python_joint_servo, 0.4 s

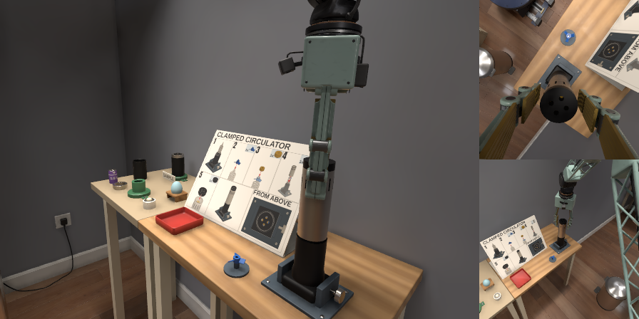R joints 26 39 95 0 46 -145, 756 -359 245, 0 0 -100, 88 48 0, 78. Torso joints 154. Camera 308 -610 395, 68 70 -23, 72 -69 3
arm.servo_j([0.459, 0.680, 1.662, 0.001, 0.804, -2.527])
arm.gripper.move(0.078)
torso.move(0.154)

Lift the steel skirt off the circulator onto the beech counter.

arm.servo_j([0.460, 0.680, 1.669, 0.003, 0.792, -2.529])
arm.gripper.move(0.025)
